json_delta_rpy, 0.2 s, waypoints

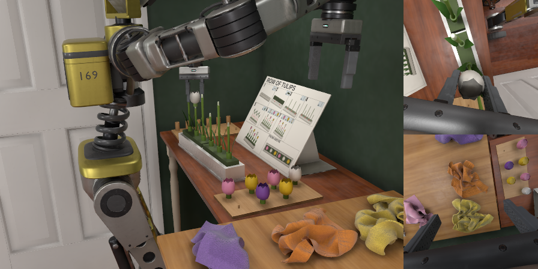R 418 -400 393, -8 0 -100, 0 100 0, 110. L 313 294 216, -7 -16 -98, -91 41 0, 38. Base. Camera -81 -1122 546, 27 91 -31, 96 -29 -4

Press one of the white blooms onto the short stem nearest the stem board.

{"right": {"position": {"x": 0.0, "y": 0.0, "z": -0.1}}, "left": {"position": {"x": -0.5, "y": 0.5, "z": -0.6}, "grip": 0.00}, "base": {"forward": -0.2, "left": 0.0, "turn_left": 0.0}}
